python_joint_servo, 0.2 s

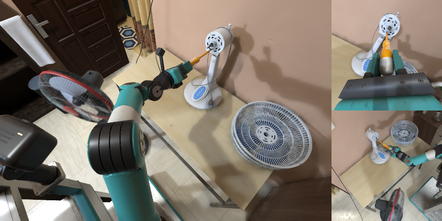R joints -55 28 100 53 -16 168, 719 236 1123, 99 7 -15, 15 -74 66, 31. Torso joints 604. Camera 359 -86 1589, 31 41 -86, 74 -67 -6
arm.servo_j([-0.953, 0.490, 1.747, 0.921, -0.272, 2.931])
arm.gripper.move(0.031)
torso.move(0.604)

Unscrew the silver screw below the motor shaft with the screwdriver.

arm.servo_j([-0.947, 0.500, 1.729, 0.918, -0.268, 2.885])
arm.gripper.move(0.021)
